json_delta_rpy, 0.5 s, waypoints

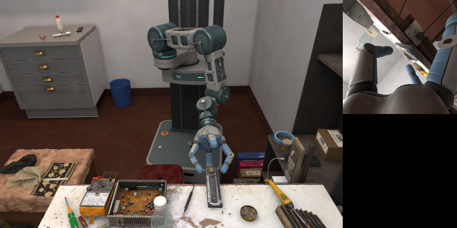R 700 174 41, 93 12 -33, -13 99 0, 55, tips 0 -37 158, 124 0 138, 0 37 157, -124 0 138. Camera 1348 179 652, -83 -17 -52, -17 98 -4

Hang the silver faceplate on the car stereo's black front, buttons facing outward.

{"arm": {"position": {"x": 34.2, "y": -61.4, "z": 30.6}, "rotation": {"roll": -2.4, "pitch": 20.4, "yaw": -0.9}, "grip": 0.19, "thumb": {"thumb_x": 0.0, "thumb_y": 14.2, "thumb_z": -1.0}, "index": {"index_x": -0.3, "index_y": 0.0, "index_z": 0.1}, "middle": {"middle_x": 0.0, "middle_y": -11.0, "middle_z": 1.0}, "ring": {"ring_x": 0.1, "ring_y": 0.0, "ring_z": 0.1}}}
